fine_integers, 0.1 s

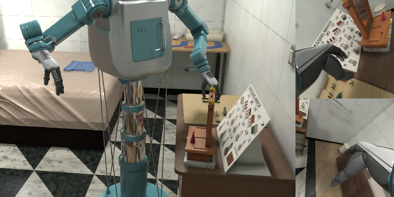R 189 -540 395, 0 1 -100, 100 -1 0, 96, tips 15 -12 123, 21 106 124, 4 106 125. L 308 262 180, 1 0 -100, -100 0 -1, 53, tips 15 -13 124, 24 -80 125, 6 -81 125. Base. Camera 1310 -1065 832, -69 62 -38, 66 75 1
18884,-54045,39517,-22258,-22048,-25,9600,1503,-1205,12306,2121,10566,12424,405,10634,12532,30757,26209,18001,-22096,22186,-155,5277,1470,-1283,12422,2406,-8041,12506,638,-8079,12495,0,0,0

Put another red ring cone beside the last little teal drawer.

18929,-54016,39511,-22258,-22052,-11,9600,1500,-1198,12309,2123,10560,12426,403,10630,12534,31118,31280,16197,-23627,20621,-135,5283,1475,-1279,12423,2403,-8053,12504,633,-8054,12489,13,-8,-1
